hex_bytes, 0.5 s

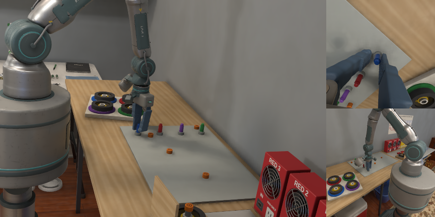R -30 637 1546, 0 100 0, -64 0 77, 25. Base. Camera 676, 4 33 94, 99 -11 0

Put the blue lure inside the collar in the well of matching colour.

8017FF8068027F1800FFF800800800
